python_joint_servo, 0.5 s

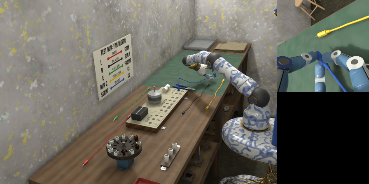R joints 25 60 -22 55 -34 80 -71, 422 -483 43, -59 -54 -60, 44 42 -80, 12, tips 0 -20 147, 12 1 144, -11 0 143. Torso joints 404. Base. Camera -46 1562 866, 43 -80 -41, -89 -45 -6
arm.servo_j([0.430, 1.046, -0.380, 0.961, -0.585, 1.395, -1.236])
arm.gripper.move(0.012)
arm.move_thumb(0.000, -0.020, 0.147)
arm.move_index(0.012, 0.001, 0.144)
arm.move_middle(-0.011, 0.000, 0.143)
torso.move(0.404)
base.move(0.000, 0.000, 0.000)

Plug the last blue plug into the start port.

arm.servo_j([0.429, 0.786, -0.296, 1.106, -0.388, 1.391, -1.134])
arm.gripper.move(0.000)
arm.move_thumb(0.000, -0.021, 0.147)
arm.move_index(-0.007, -0.002, 0.134)
arm.move_middle(0.008, -0.002, 0.133)
